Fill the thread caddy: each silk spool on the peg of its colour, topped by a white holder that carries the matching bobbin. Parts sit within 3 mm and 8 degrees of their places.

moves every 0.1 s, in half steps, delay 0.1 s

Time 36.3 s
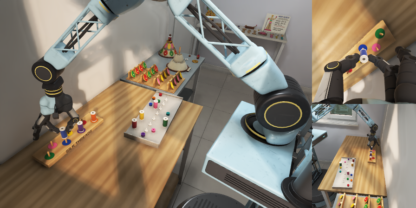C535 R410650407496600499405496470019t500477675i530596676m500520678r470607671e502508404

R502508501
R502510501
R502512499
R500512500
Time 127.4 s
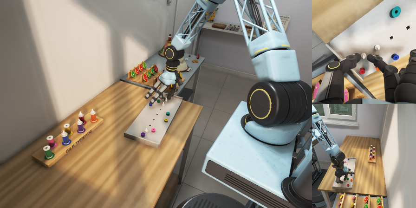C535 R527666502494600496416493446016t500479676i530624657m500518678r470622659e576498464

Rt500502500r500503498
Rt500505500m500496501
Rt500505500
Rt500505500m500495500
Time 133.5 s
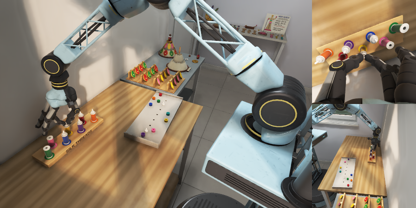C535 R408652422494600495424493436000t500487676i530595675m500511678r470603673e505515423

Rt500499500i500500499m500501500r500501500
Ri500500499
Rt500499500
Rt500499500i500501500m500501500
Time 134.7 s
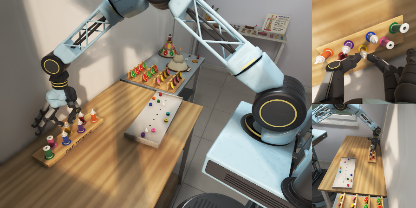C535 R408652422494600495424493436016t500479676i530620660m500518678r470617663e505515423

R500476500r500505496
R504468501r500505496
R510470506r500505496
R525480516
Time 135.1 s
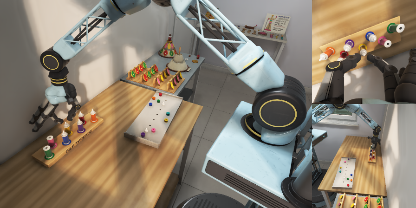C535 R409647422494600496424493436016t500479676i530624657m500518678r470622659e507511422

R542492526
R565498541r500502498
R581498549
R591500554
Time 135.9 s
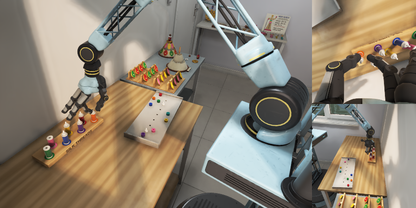C535 R441646442494600495424492436016t500479676i530624657m500518678r470622659e528497433

R594500556
R594498556
R594500556
R594500556
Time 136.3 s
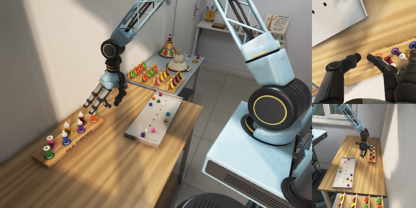C535 R461646454494600495424492436016t500479676i530624657m500518678r470622659e541491438

R592500556
R592500556
R591500554
R591500554
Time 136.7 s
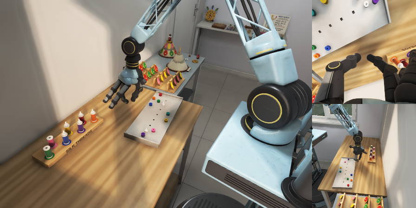C535 R481646466494600495424492436016t500479676i530624657m500518678r470622659e554488443

R594500556
R594500556
R594502556
R594514556
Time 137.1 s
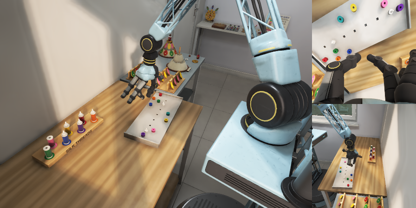C535 R501646478494600495424492436016t500479676i530624657m500518678r470622659e567485448

R591530554
R582552551
R569564542
R547556527
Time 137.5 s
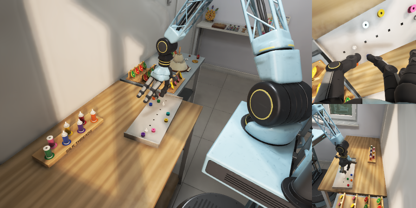C535 R518656488494600495424492436016t500479676i530624657m500518678r470622659e575490456

R527536516
R512514507
R505504503
hold
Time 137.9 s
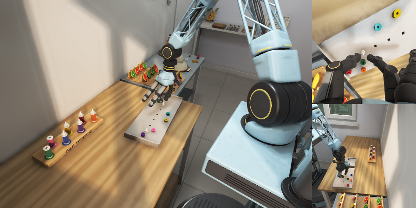C535 R522661491494600495424492436016t500479676i530624657m500518678r470622659e576493459

hold
R499508498
R500516500
R500522500
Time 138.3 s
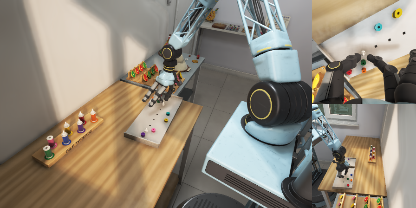C535 R522662490495600495424493436016t500479676i530624657m500518678r470622659e575494460

R498520501
R499514498
R499508498
R500504500
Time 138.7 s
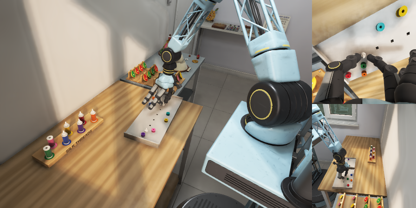C535 R522666490495600495424493436016t500479676i530624657m500518678r470622659e573496462

hold
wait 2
Rt500504500m500496500r500502498
Rt500506500m500494500
hold
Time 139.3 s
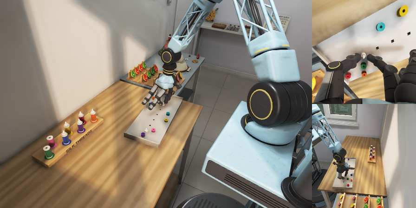C535 R522666490495600495424493436013t500481676i530624657m500517679r470622660e573496462

Rt500506500m500494500r500503497
Rt500505500m500494500
Rt500501499m500497499
Rt500504498i500499501m500494497r500503497
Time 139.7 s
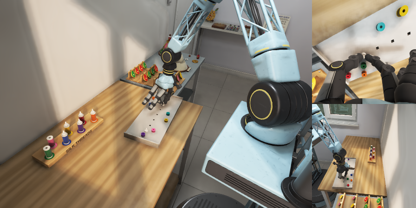C535 R522666490495600495424493436003t500486677i530624657m500512679r470621660e573496462

Rt500507496i500494505m500488494r500499500
Rt500510496i500493506m500485493r500495504
Ri500492506m500486494r500493505
R500492500i500492506m500486494r500495504
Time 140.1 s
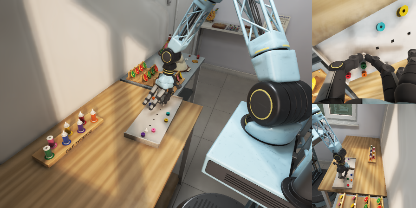C535 R522666490495600495424493436000t500486676i530619662m500510678r470615666e573496462

R500480500i500492506r500497502
R499460498i500492505r500499500
R497436497i500492505r500499501
R487418489i500492505r500496502
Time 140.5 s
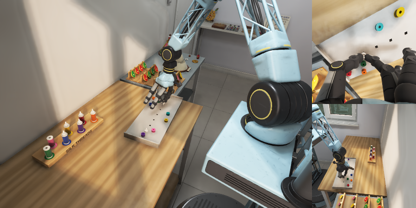C535 R522660490495600495424493436000t500487675i530609669m500510678r470608670e576491457

R472416479i500492505r500494503
R451434465i500492504r500496502
R431458452i500493503r500495503
R421480445i500495502r500494503
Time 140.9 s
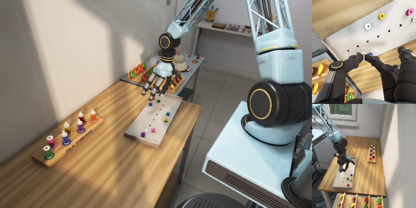C535 R514644485494600496424493436000t500487675i530599674m500510678r470603672e575483448

R414492440i500496502r500495502
R413500438e446506485
R413500438r500497501e446508485
R413500438e444508484
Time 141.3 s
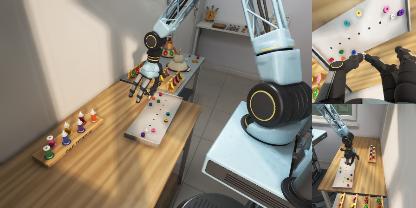C535 R496643472495600495423493436000t500487675i530595676m500510678r470598675e564484443

R413500438e443508482
R413500438e443510480
R414500440e442512478
R414500440e442514478
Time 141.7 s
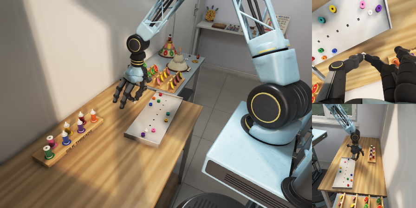C535 R478642459495600495423493436000t500487675i530594676m500510678r470596676e551486439

R414500440e444516478
R415500438e444518478
R413500438e444520476
R413500438e444520476
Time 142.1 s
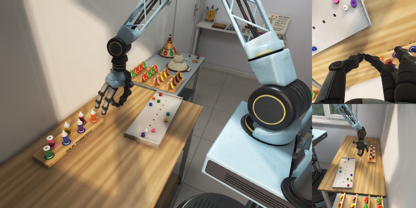C535 R459643446495600495423493436000t500487675i530594677m500510678r470596676e539490434

R413500438
R414500440
R416500440
R415500438
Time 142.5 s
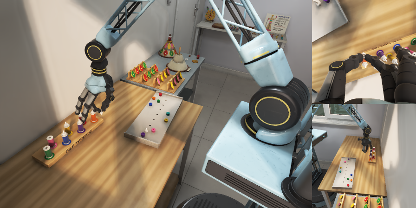C535 R440643433495600495423493436000t500487675i530594677m500510678r470596676e526495428

R413498438
R413498438
R413500438
R414500440
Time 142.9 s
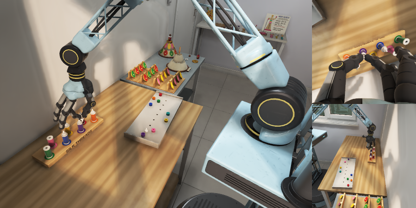C535 R422642419495600495423493436000t500487675i530594677m500510678r470596676e514502421

R414500440
R420506443
R428516449
R444524461
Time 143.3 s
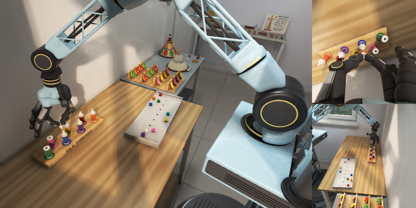C535 R404643407495600495423493436000t500487675i530594677m500510678r470596676e503512414

R462526473
R481520484
R493508496
hold
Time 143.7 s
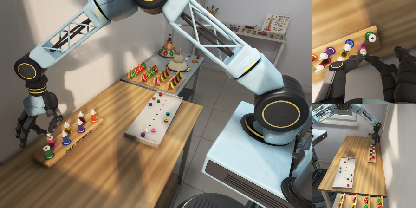C535 R397648402495600496423493436000t500487675i530594677m500510678r470596676e498517411

hold
hold
R502502499
R502504501
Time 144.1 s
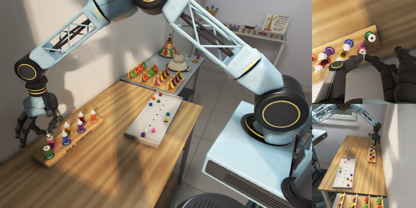C535 R397648402494600495424493436000t500487675i530594677m500510678r470596676e498517411

R501506502
R501508502
R500510500
R502512499
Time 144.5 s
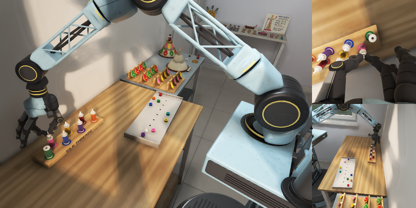C535 R397650402494600495424493436000t500487675i530594677m500510678r470596676e498518412

R500512500
R500512500
R500508500
R502504499
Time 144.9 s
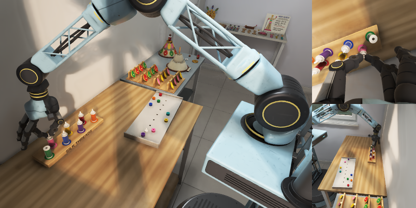C535 R397652402494600495424493436000t500487675i530594677m500510678r470596676e497519412

hold
R501502502
hold
hold
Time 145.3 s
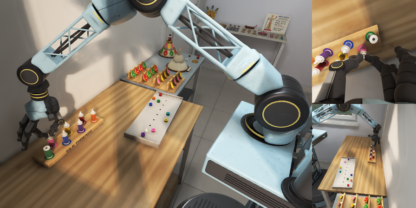C535 R397652402494600495424493436000t500487675i530594677m500510678r470596676e497519412

Rt500507497m500490496
Rt500502499m500497499
Rt500499500m500501500
hold
Rt500499500m500501500
Rt500499500
Rt500496500m500503500
Rt500493500i500511494m500507500r500511494
Rt500492500i500519489m500508500r500517491
Rt500495500i500523486m500504500r500517490
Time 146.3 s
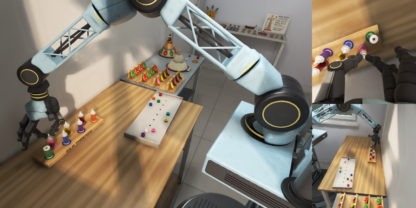C535 R397653402494600495424493436012t500481676i530599674m500516678r470601673e497520412

R500496500t500499500i500519488r500516489
R500486500t500501500i500512491m500499500r500513490
R500474500i500507494r500510492
R504464501500502500500
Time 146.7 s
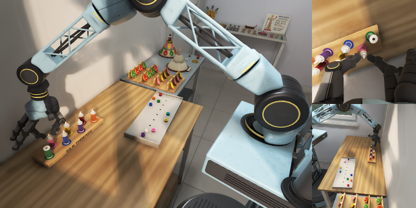C535 R397651402494600495424493436017t500479676i530621660m500519678r470621661e498518411

R511464501500506500500
R527476507500514500500r500502499
R545490515500522500500i500501499
R570498523500530500500
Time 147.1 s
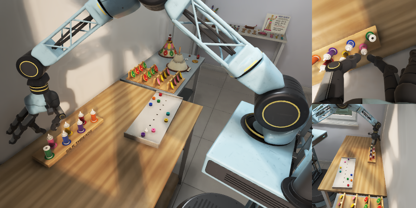C535 R401645403494600496419493442016t500479676i530624657m500518678r470625657e502511411

R588498526500536500500
R598498527499538498500
R601500529499538498500
R599500531499538498500
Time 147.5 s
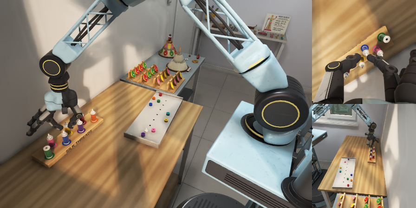C535 R420645409493600498407492465016t500479676i530625657m500518678r470624658e513498410

R601498529499538498500
R601498529499538498500
R601500529499540498500
R599500529501538498500
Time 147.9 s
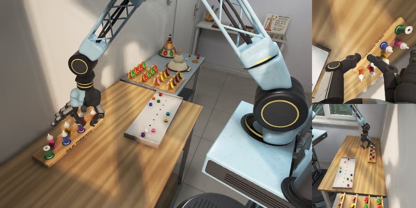C535 R441645415492600499401492493016t500479676i530625657m500518678r470624658e523487408

R599500529501538498500
R599500529499538498500
R601500531499540498500
R601500531499538498500
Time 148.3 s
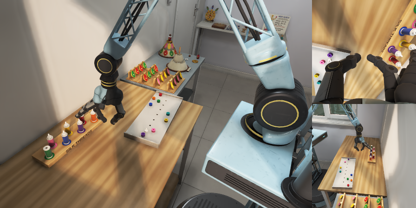C535 R462645421492600502403492522016t500479676i530625657m500518678r470624658e533480405

R598502527499538498500
R599514529499538498500
R597532530499538498500
R590554526501536498500
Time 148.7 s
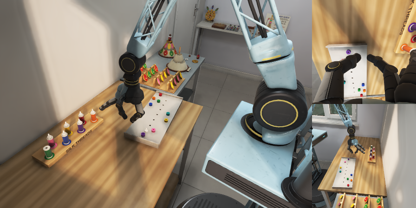C535 R484647428493600503413493549016t500479676i530625657m500518678r470624658e539476406

R576566521501532498500
R552556515499524498500
R532536510500516500500
R514516505
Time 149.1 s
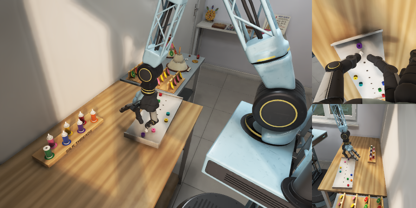C535 R498659432495600504425493566016t500479676i530625657m500518678r470624658e534481410

R504504499
hold
hold
R500508500
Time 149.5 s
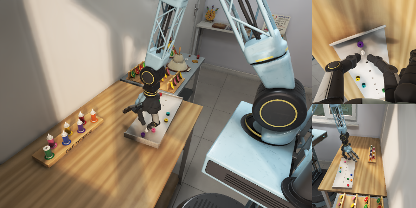C535 R499660432494600505427493567016t500479676i530625657m500518678r470624658e533481410

R500518500
R500524500
R500522500
R500516500
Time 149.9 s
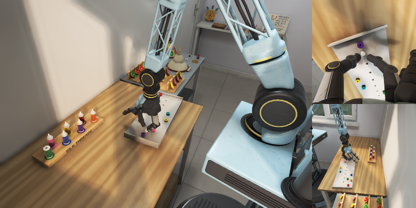C535 R499664432495600505426493567016t500479676i530625657m500518678r470624658e530484412

R500510500
hold
hold
R500500500
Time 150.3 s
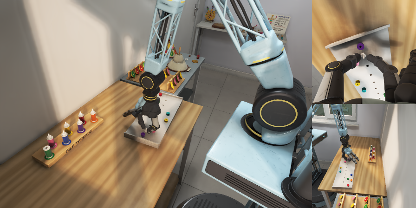C535 R499666432495600505426493567016t500479676i530625657m500518678r470624658e529485413

hold
Rt500501500m500498500
Rt500504500m500495500
Rm500495500
Rt500504500m500495500
Rt500504500m500495500
Rt500504500m500495500
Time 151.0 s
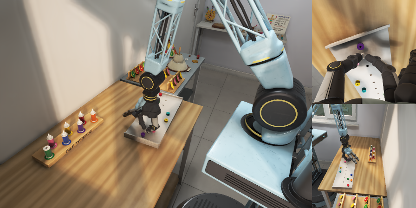C535 R499666432495600505426493567006t500484676i530625657m500512678r470624658e529485413

Rt500504500m500495500
Rt500501500m500497499
Rt500504498i500497503m500492496r500499501
Rt500507496i500494505m500487493r500495504
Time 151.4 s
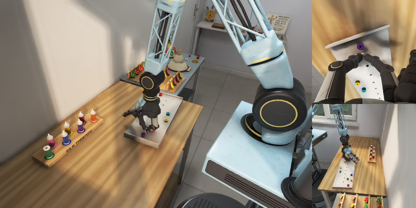C535 R499666432495600505426493567002t500485676i530624657m500510678r470623658e529485413

R500498500t500509496i500493506m500486493r500491507
R500488500i500492506m500486494r500492507
R500472500i500492506r500492506
R498446499i500492506r500492505
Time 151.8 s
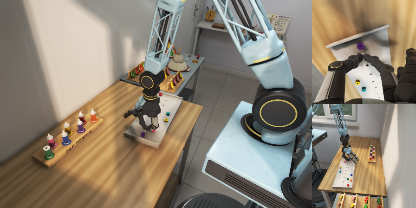C535 R499663432494600505426493567000t500485675i530615664m500509678r470614666e531483411

R493424496499502498500i500492505r500492505
R477418490499504498500i500492505r500492505
R457428480500504500500i500492505r500492505
R432454471500506500500i500492505r500492504e506486461
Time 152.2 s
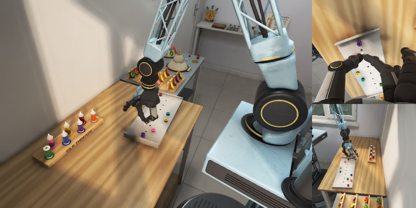C535 R494647430495600505428493569000t500485675i530606671m500509678r470604672e541474402

R415476463500510500500i500492504
R406492459499512498500i500493504r500496502
R403498456500510500500i500494503m500487494r500496502
R401500456500510500500
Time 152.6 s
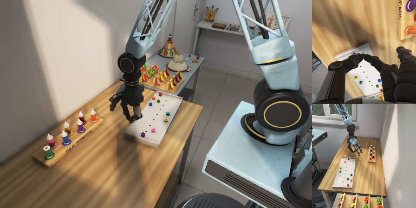C535 R475644421496600505433493574000t500485675i530597675m500509678r470598675e534476394

R404500457500510500500
R402500458501510502500
R403500456501512502500
R403500456501512502500
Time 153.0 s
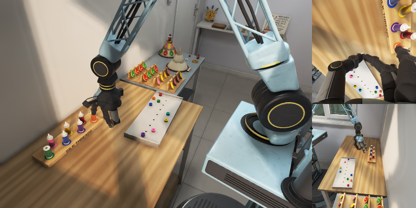C535 R454644412497600506440493580000t500485675i530595676m500509678r470596676e523483387

R401500456501510502500
R404500457500510500500
R404500457498510501500
R403502456499510502500
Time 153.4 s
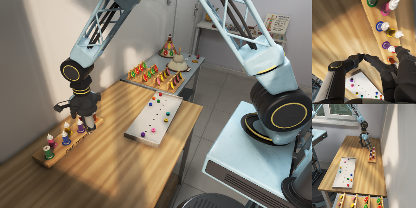C535 R433644403497600506446494584000t500485675i530595676m500509678r470596676e513491380

R404500457501512502500
R403500456501512502500
R404502457501510502500
R414508463501508502500
